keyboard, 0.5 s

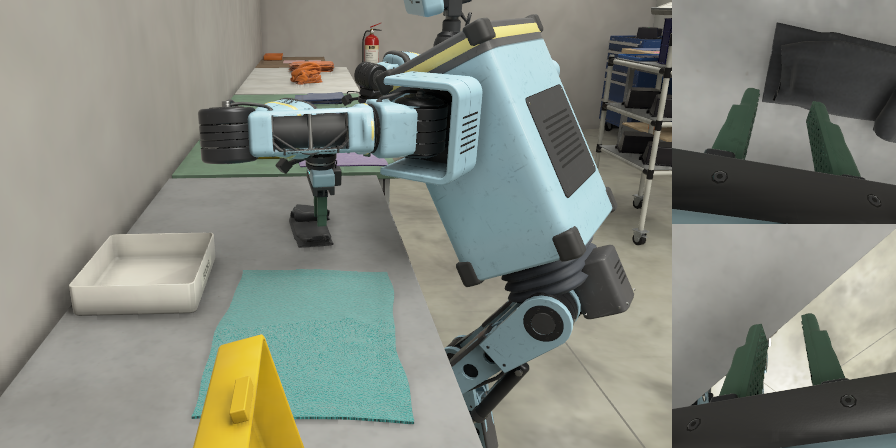R 94 402 1732, 0 100 8, 45 -7 89, 30. L -38 460 1333, -2 99 11, -16 -11 98, 41. Base. Camera 1330, 0 34 94, 100 1 0

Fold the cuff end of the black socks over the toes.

R> d65 r5 w65 k4 e6 j1 L> d3 f14 w3
